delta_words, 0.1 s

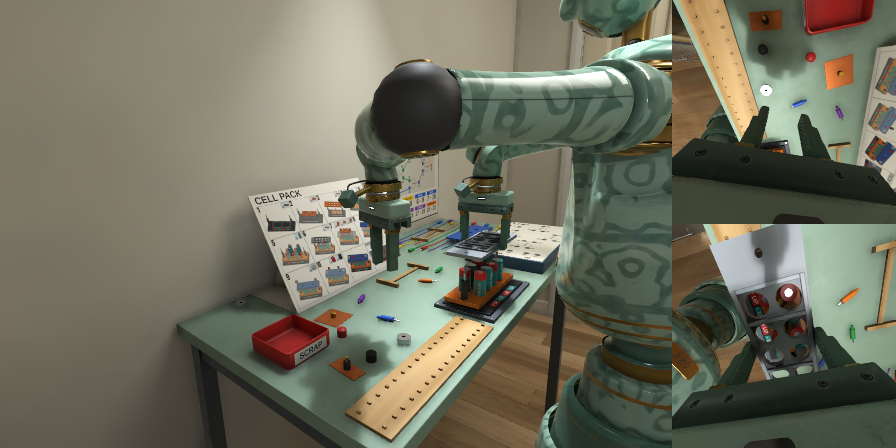R 337 252 837, 0 100 1, -74 0 68, 80. L 83 232 674, 1 100 0, -42 0 91, 42. Base. Camera 388, -1 22 97, 100 5 0

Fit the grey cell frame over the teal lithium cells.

R down 8 tipaway 0 close 10 L right 0
